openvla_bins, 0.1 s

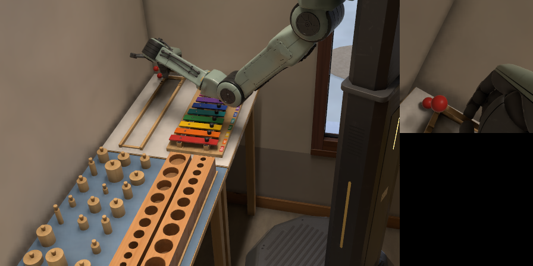R -124 -246 2033, 8 63 77, 33 -75 58, 0, tips 22 44 128, 25 66 130, 8 53 80, -13 49 72. Base. Camera 1814, -8 -80 -60

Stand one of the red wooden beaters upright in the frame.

132 123 122 135 123 139 0 128 128 128 128 128 128 128 128 127 128 128 126 128 128 128
